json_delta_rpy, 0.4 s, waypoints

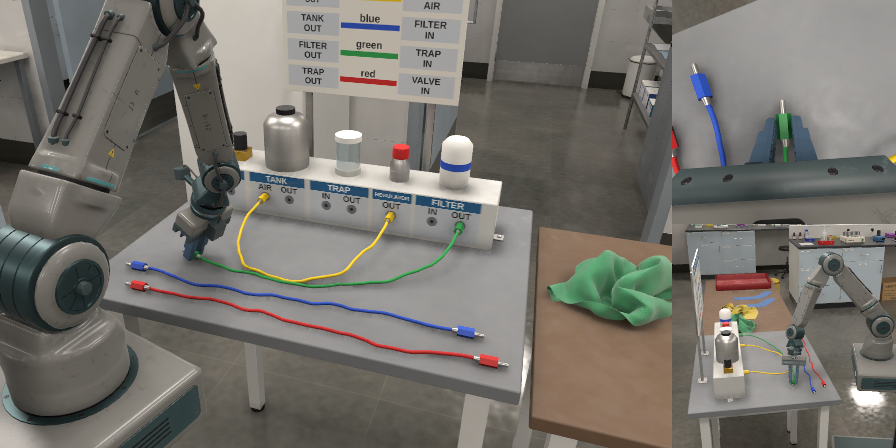R 460 192 856, 0 42 -91, 100 -2 -1, 17. Base. Camera -237 -601 1450, 75 48 -46, 54 -84 1

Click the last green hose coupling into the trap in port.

{"arm": {"position": {"x": 2.2, "y": -3.4, "z": 14.0}, "grip": 0.00}, "base": {"forward": 0.4, "left": 0.0, "turn_left": 0.0}}
